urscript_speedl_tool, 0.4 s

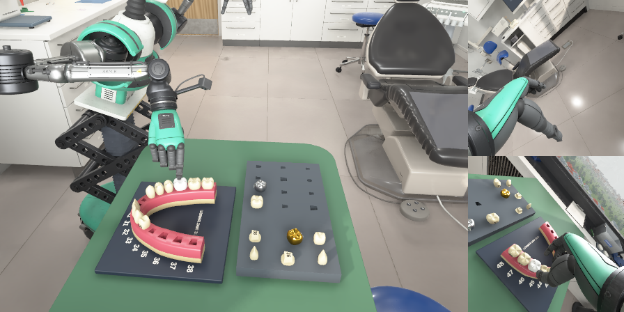R -134 469 665, 0 100 0, 21 0 -98, 22, tips 15 21 124, 15 73 125, 6 43 74, -10 40 65, -22 40 58. L 8 305 1631, 0 100 0, -99 0 11, 96, tips 15 12 123, 21 -106 124, 4 -106 125, -13 -107 122, -28 -104 102. Base. Camera 584, 0 55 84, 100 1 0

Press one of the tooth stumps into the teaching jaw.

speedl(in_tool([-0.001, 0.001, -0.006, 0.00, -0.02, 0.01]), a=5) # right
rq_move(195) # right
set_thumb([0.000, 0.000, 0.000]) # right
set_index([0.000, 0.000, 0.000]) # right
set_middle([0.000, 0.000, 0.000]) # right
set_ring([0.000, 0.000, 0.000]) # right
set_little([0.001, -0.004, 0.006]) # right
speedl(in_tool([0.000, 0.000, 0.000, 0.00, 0.00, 0.00]), a=5) # left
rq_move(0) # left
set_thumb([0.000, 0.000, 0.000]) # left
set_index([0.000, 0.000, 0.000]) # left
set_middle([0.000, 0.000, 0.000]) # left
set_ring([0.000, 0.000, 0.000]) # left
set_little([0.000, 0.000, 0.000]) # left
set_base([0.000, 0.000, 0.000])
